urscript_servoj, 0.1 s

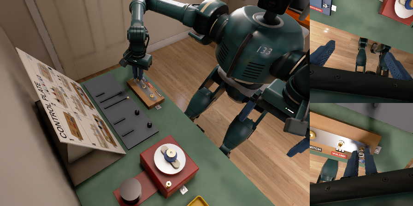R joints 98 74 -95 124 -87 91 -155, 363 -303 59, 0 0 -100, 43 -90 0, 14. L joints 149 42 -123 97 -48 97 -135, 403 223 295, 0 0 -100, 0 -100 0, 110. Torso joints 255. Base. Camera 762 209 678, -45 -44 -78, -74 67 5
servoj([1.7086, 1.2839, -1.6642, 2.1652, -1.5184, 1.5841, -2.7075]) # right
rq_move(223) # right
servoj([2.6029, 0.7296, -2.1426, 1.6960, -0.8439, 1.6916, -2.3513]) # left
rq_move(0) # left
set_torso([0.255])
set_base([0.000, 0.000, 0.0000])

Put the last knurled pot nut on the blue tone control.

servoj([1.6861, 1.2855, -1.6746, 2.1677, -1.5424, 1.5602, -2.7060]) # right
rq_move(255) # right
